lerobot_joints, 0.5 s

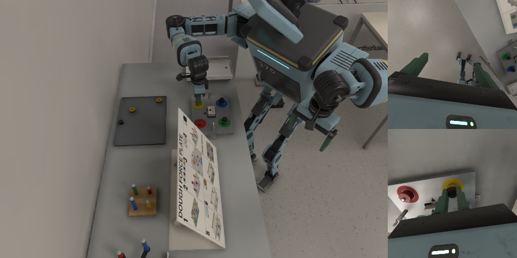R joints 115 46 -88 121 -92 91 -71, 428 -182 51, 0 1 -100, -57 -82 -1, 19. L joints 10 131 33 104 130 -89 32, 434 349 288, 0 0 -100, 0 -100 0, 110. Torso joints 388. Base. Camera 1069 535 1006, -41 -48 -77, -76 66 -1
{"right_j1.pos": 114.6, "right_j2.pos": 46.2, "right_j3.pos": -87.8, "right_j4.pos": 120.7, "right_j5.pos": -92.2, "right_j6.pos": 90.5, "right_j7.pos": -71.1, "right_grip.pos": 18, "left_j1.pos": 10.4, "left_j2.pos": 131.1, "left_j3.pos": 33.2, "left_j4.pos": 103.9, "left_j5.pos": 129.8, "left_j6.pos": -89.0, "left_j7.pos": 32.1, "left_grip.pos": 100, "t1.pos": 388.5, "forward.pos": 0.0, "left.pos": 0.0, "turn_left.pos": 0.0}

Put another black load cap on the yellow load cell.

{"right_j1.pos": 115.1, "right_j2.pos": 46.2, "right_j3.pos": -87.2, "right_j4.pos": 120.8, "right_j5.pos": -91.2, "right_j6.pos": 91.2, "right_j7.pos": -71.0, "right_grip.pos": 0, "left_j1.pos": 10.5, "left_j2.pos": 131.1, "left_j3.pos": 33.3, "left_j4.pos": 103.8, "left_j5.pos": 129.8, "left_j6.pos": -89.0, "left_j7.pos": 32.1, "left_grip.pos": 100, "t1.pos": 388.2, "forward.pos": 0.0, "left.pos": 0.0, "turn_left.pos": 0.0}
